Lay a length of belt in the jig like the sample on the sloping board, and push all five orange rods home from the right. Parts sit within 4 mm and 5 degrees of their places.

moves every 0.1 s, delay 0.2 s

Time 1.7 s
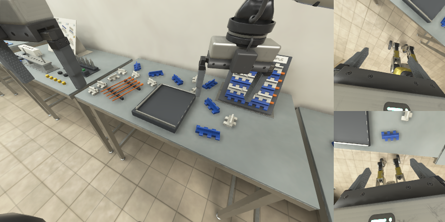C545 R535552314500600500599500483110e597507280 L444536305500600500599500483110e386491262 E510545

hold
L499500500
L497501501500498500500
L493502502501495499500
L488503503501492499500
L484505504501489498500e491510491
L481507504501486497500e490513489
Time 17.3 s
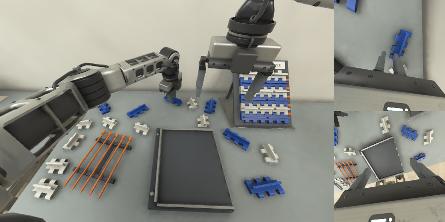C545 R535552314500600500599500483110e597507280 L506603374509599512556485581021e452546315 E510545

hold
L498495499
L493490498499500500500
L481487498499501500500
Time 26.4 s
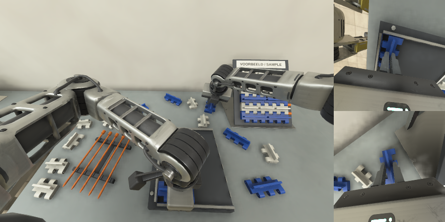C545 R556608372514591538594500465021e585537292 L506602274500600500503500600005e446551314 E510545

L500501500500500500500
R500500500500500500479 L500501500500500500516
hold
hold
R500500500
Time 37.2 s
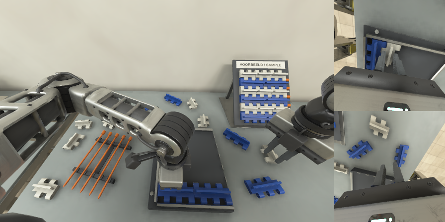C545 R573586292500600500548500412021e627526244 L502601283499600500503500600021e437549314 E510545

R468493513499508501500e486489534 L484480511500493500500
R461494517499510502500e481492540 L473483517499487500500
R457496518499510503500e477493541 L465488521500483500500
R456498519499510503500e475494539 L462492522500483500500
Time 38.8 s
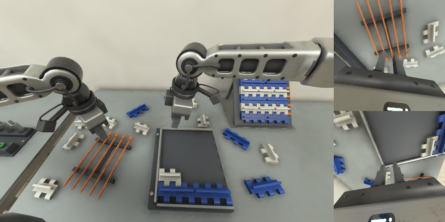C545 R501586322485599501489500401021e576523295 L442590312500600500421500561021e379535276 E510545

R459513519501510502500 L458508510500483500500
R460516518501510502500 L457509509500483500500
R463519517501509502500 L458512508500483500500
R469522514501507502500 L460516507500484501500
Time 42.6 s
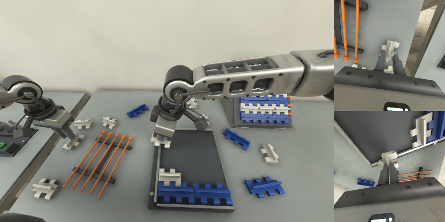C545 R499591305479598504483500401005e580524293 L407604318500600500401500517021e373532257 E510545

R535501461500493500500
R532503464499493500500
R525506471499495499500
R518508479499496499500
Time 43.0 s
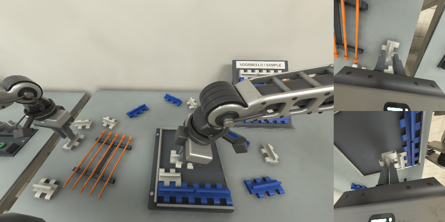C545 R514591289478598502493501400005e596523285 L407604318500600500401500517021e373532257 E510545

R509506489
R503504496
hold
R500501500
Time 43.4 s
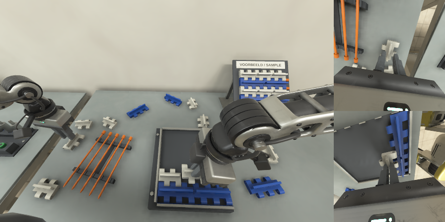C545 R519593283479598501497500400005e601524282 L407604318500600500401500517021e372532257 E510545

hold
hold
R500505501 L501502500499500501500
R500509501 L501505501
R500510500 L500507501
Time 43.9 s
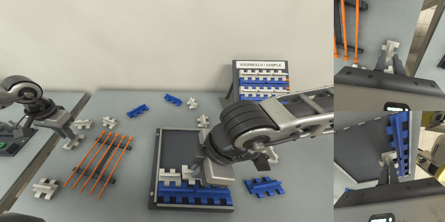C545 R519595283479598501497500400005e601525282 L407604318500600500401500517021e373532258 E510545

R500509500e500503501 L500506500
R500508500e500502501 L500506499
R500506501e499502501 L500506499500501500500
R500505500 L500505500
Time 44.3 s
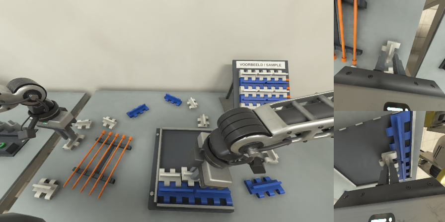C545 R519598283479598501497500400005e600527283 L407607319499600500401500517021e373533259 E510545

R500505500 L500504500
R500505500 L500504500
R500505500 L500503500
R500504500 L500502500
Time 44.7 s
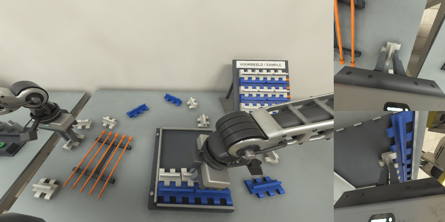C545 R519601283479598500497500400005e600528283 L407609318499600499402500518021e373533259 E510545

R500503500 L500502500
R500502500
hold
hold
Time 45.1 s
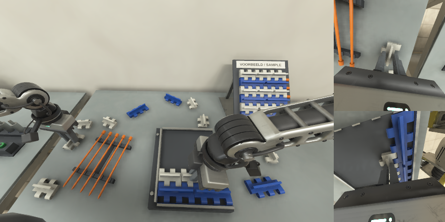C545 R519602283479598501497500400005e600529283 L407610318499600500402500518021e373533259 E510545

R500502500500500500516 L500500500500500500479
hold
R500501500
hold
R500498500 L501497500
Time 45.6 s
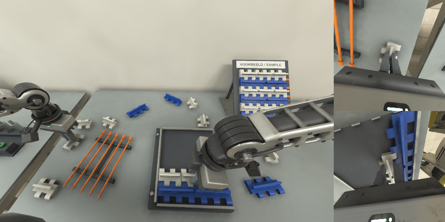C545 R519602283479598501497500400021e600529283 L407610318500600500402500518005e373533259 E510545

R500496500 L501491500
R500493500 L507484498500502500500
R500489500 L518478495500506500500
R502486501 L529476492500509500500
R504486503500501500500 L539478489500512500500
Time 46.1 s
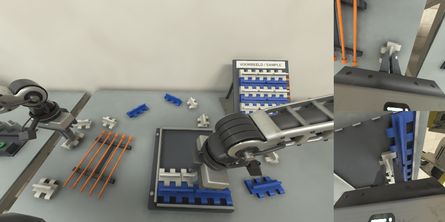C545 R519600283479598501497500400021e600527283 L410605318499600500402499520005e373533259 E510545

R509487507500504499500 L545482487500514500500
R515489512500506498500 L547486487499515500500
R520491516500508497500 L548488487499515499500e511504531
R523493519499510497500 L549490486500516499500e516503535
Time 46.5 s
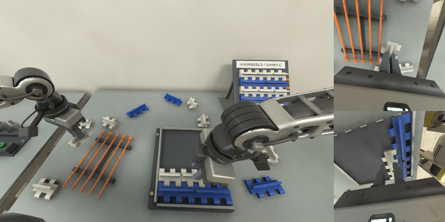C545 R522594285480598502493500400021e604524279 L427596313499600500408499539005e375535266 E510545

R525495520499510497500 L549492486500516500500
R526496520499510497500 L548494486499515500500
R526498520500511497500 L548494486499515499500
R526499520500511497500 L549495486500516499500
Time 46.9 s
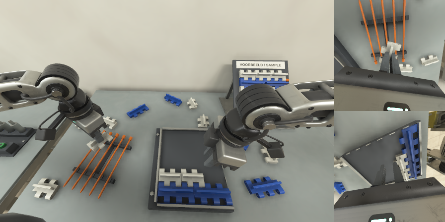C545 R532591294484599503479500402021e610522273 L449592307499600500420499560005e384537283 E510545

R526500520499510497500e507496491 L549496486500516500500e542504543
R526502520499510497500 L549496487500515500500e547502540
R525502520499511497500 L549497487500515499500e551502535
R525503519499511497500 L549498486500516499500
